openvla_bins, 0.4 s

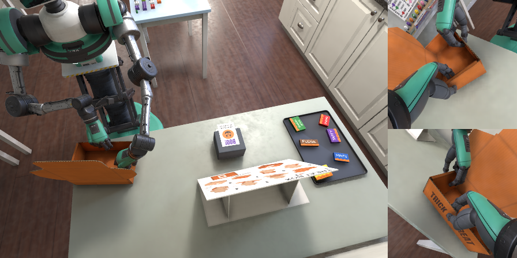R -383 71 993, 7 55 83, 38 75 -53, 0, tips 19 43 121, 21 56 123, 7 51 123, -10 43 55, -22 42 51. L -263 150 938, 8 56 83, 100 -6 -6, 28, tips 14 -42 123, 23 -86 125, 6 -85 125, -10 -40 64, -21 -39 58. Base. Camera 927, -4 -52 -86

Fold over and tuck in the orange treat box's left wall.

128 128 128 128 128 128 0 128 128 128 128 128 128 128 128 128 128 128 128 128 128 128 129 132 136 129 130 126 58 129 128 129 128 128 128 128 128 128 128 128 128 128 128 128 128 128 128
